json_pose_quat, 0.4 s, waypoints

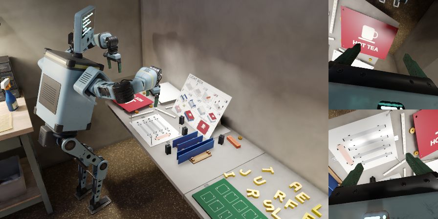R 324 -454 1060, 4 20 -98, 31 93 20, 110. L 367 -17 1139, 0 -1 -100, -1 100 -1, 110. Base. Camera -661 -1490 1842, 63 59 -51, 69 -73 1
{"right": {"position": [0.324, -0.454, 1.060], "rotation": [0.002, 0.156, 0.983, 0.100], "gripper": 0.110}, "left": {"position": [0.367, -0.017, 1.139], "rotation": [0.002, 0.006, -1.000, 0.004], "gripper": 0.110}, "base": [0.000, 0.000, 0.000]}

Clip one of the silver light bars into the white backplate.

{"right": {"position": [0.337, -0.385, 1.016], "rotation": [-0.031, 0.182, 0.971, 0.152]}}
